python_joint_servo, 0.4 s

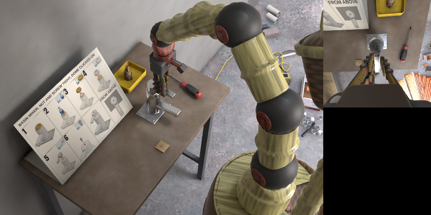R joints 39 11 31 96 0 42 -20, 446 -338 176, 0 0 -100, -33 -95 0, 21. Torso joints 267. Base. Camera 171 661 1493, 16 -56 -81, -96 -27 0
arm.servo_j([0.686, 0.188, 0.549, 1.670, 0.002, 0.727, -0.354])
arm.gripper.move(0.021)
torso.move(0.267)
base.move(0.000, 0.000, 0.000)

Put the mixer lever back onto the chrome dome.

arm.servo_j([0.691, 0.184, 0.563, 1.683, 0.018, 0.685, -0.372])
arm.gripper.move(0.012)
